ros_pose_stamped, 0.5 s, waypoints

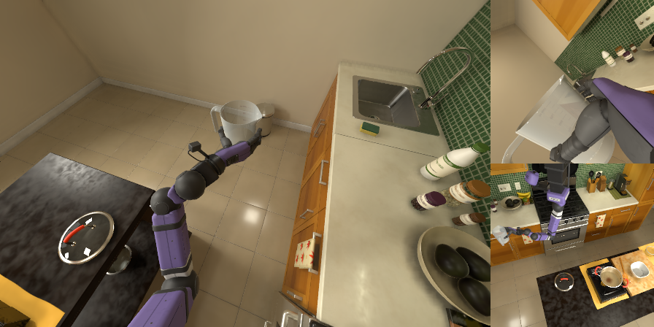R 442 375 1283, 61 79 -10, 79 -61 0, 93, tips 14 -10 122, 20 113 113, 3 111 120, -13 108 117, -28 104 96. Base. Head 55 58. Camera 240 56 1678, 31 43 -85, 82 -57 0
pose: {position: {x: 0.4419, y: 0.3749, z: 1.2834}, orientation: {x: -0.666, y: -0.328, z: -0.603, w: 0.293}}
gripper: {position: 0.0931}
thumb: {thumb_x: 0.0143, thumb_y: -0.0104, thumb_z: 0.1217}
index: {index_x: 0.0205, index_y: 0.1126, index_z: 0.1128}
middle: {middle_x: 0.0032, middle_y: 0.1109, middle_z: 0.1198}
ring: {ring_x: -0.0130, ring_y: 0.1083, ring_z: 0.1173}
little: {little_x: -0.0281, little_y: 0.1038, little_z: 0.0963}
base: {forward: 0.0000, left: 0.0000, turn_left: 0.000}
head: {pan: 0.958, tilt: 1.011}

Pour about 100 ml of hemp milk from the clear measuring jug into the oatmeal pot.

pose: {position: {x: 0.4416, y: 0.3746, z: 1.2839}, orientation: {x: -0.665, y: -0.328, z: -0.603, w: 0.294}}
thumb: {thumb_x: 0.0143, thumb_y: 0.0316, thumb_z: 0.1197}
index: {index_x: 0.0206, index_y: 0.0926, index_z: 0.1180}
middle: {middle_x: 0.0052, middle_y: 0.0899, middle_z: 0.1228}
ring: {ring_x: -0.0120, ring_y: 0.0943, ring_z: 0.1216}
base: {forward: -0.0176, left: 0.0230, turn_left: 0.319}
head: {pan: 0.957, tilt: 1.012}
